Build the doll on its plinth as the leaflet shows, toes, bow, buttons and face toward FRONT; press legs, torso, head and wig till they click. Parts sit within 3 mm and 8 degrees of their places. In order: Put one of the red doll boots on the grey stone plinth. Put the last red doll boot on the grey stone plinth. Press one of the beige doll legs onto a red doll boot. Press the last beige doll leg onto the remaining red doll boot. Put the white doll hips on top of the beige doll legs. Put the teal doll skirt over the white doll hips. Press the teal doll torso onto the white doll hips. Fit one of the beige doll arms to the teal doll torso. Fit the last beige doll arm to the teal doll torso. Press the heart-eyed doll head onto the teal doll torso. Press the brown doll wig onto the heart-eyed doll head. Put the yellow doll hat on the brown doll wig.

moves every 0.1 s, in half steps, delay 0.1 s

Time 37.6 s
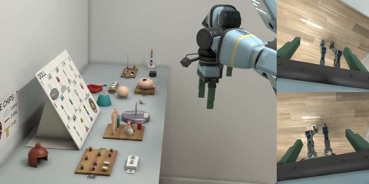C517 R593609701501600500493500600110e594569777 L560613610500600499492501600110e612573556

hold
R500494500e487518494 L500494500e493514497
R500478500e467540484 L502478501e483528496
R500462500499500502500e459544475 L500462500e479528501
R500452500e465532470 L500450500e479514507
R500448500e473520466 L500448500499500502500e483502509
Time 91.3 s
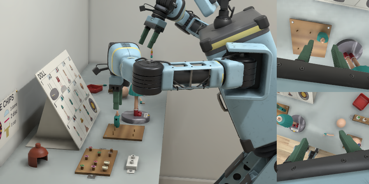C517 R512594747461590483460500592080e567577818 L485638665500600500518500598047e509589592

R500500500
hold
L500502500
L500512500
L500524500
L500536500
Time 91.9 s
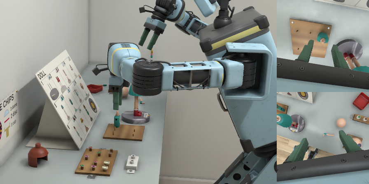C517 R511595747461591483461500592080e567577818 L485639665500600500518500598047e509589592

L500546500499498502500
L500546500
L499536502
L500528500
L498522499
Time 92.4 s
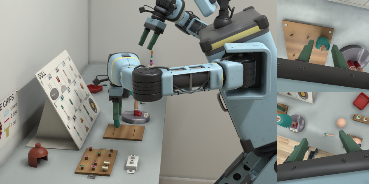C517 R511595747461591483461500592080e567577818 L484650665499600499517501599047e509595592

L500512500
L500504500
hold
L500500500500500500460
L500500500500500500460
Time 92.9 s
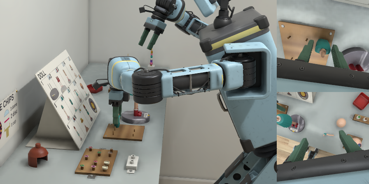C517 R511595747461591483461500592080e567577818 L484653665499600499517501599047e509596592

L500500500500500500463
hold
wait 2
L500482500
L502462501
L507438511
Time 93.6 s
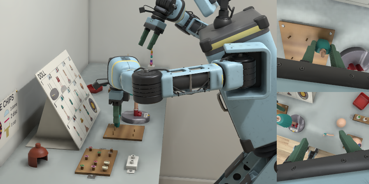C517 R511595747461591483461500592080e567577818 L484652665499600499517501599034e509596592

L514418521e492454517
L526406541500498500500e489446532
L536402554
L540400562498498499500
L541404561500496497500
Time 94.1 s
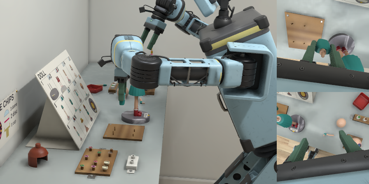C517 R511595747461591483461500592080e567577818 L490629673499600500516500599034e507584599

L539402560e499436556
L538408558e506420553
L534438553500498500500e510438549
L529472544
L517510524501498498500
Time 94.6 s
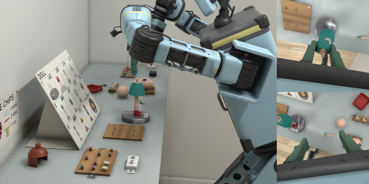C517 R511595747461590483461500592080e567577818 L501605689499600500514501599034e508566614

L504524508
L500522500
hold
L500502500
hold
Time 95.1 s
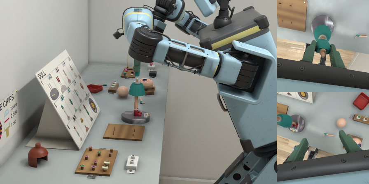C517 R511595747461591483461500592080e567577818 L503608692500600500513500599034e507568617

hold
hold
L501506498499500502500
L503512500499498502500
L503514500
L501514498
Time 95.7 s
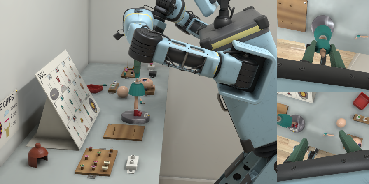C517 R511595747461591483461500592080e567577818 L503610692499600500512501599034e507568617

L500512500
L500510500
L500506500
L500502500
hold
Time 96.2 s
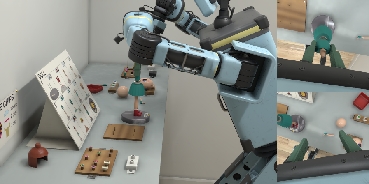C517 R511595747461591483461500592080e567577818 L503613692499600500512501599034e507570616

hold
L500506500
L500512500
L500516500
L500514500
L500514500
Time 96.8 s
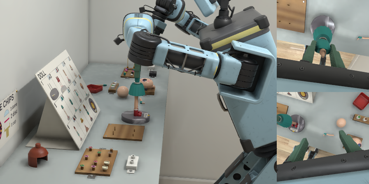C517 R512595747461591483461500592080e567577818 L503614692499600500512500599034e506571616

hold
hold
L500504500
L500496500
L500494500
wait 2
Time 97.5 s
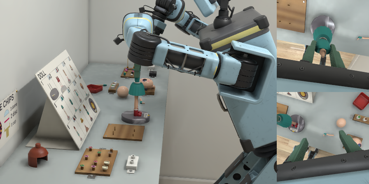C517 R511595747461591483461500592080e567577818 L503614692499600500512501599034e506571616

hold
L500502500
L500504500
hold
L500500500500500500510
L500500500500500500508
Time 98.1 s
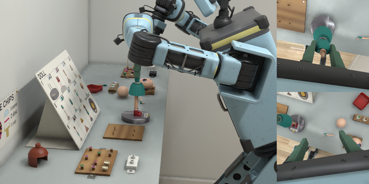C517 R511595747461591483461500592080e567577818 L503614692499600500512501599034e506571616

hold
hold
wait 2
R500510503498510496460 L500484500
R499524504497524495460 L502464501
R497542507495542491460 L500438500
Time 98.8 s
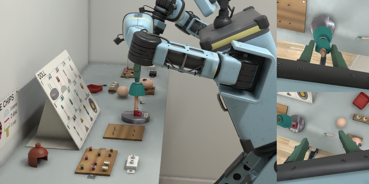C517 R511596747462591484464501593070e567577818 L503613692499600500512501599042e507570616

R498558512491558485468 L501422493500502503538
R498568512488570483500e490512497 L497430462504510508500e515456466
R498574512488576480500 L493452428504518514500e523456416
R500574510488578480500 L490470400508524519500e529474387
R498576512488580480500 L490480387510528523500e532502370
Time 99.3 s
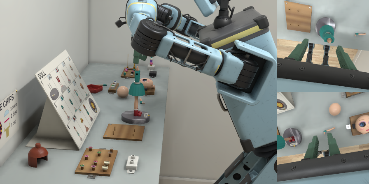C517 R511614750471596498527511596024e563582817 L502595681491600503522499598080e512559601

R498576512488580480500 L490484384510530523500e540520366
R500576510488580480500 L490484384510532523500e554528369
R500576510488580480500 L490484384510530523500e565536373
R501574508489580481500 L492484389508528522500e572542384
R501570508489574481500 L492494401507526521500e574544401
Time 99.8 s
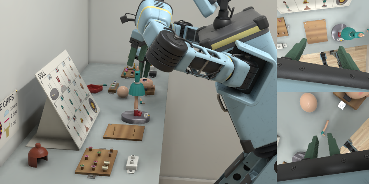C517 R510634753489599502583508555024e560589816 L500591652474595517547497588080e523565571

R501564506491562485500 L494508424506520515500e564544426
R500552503495538491500 L497520456504512508500e542536454
R499536502497514498500 L497528485
R499520502 L498520499
R502508501500500500500 L500508500
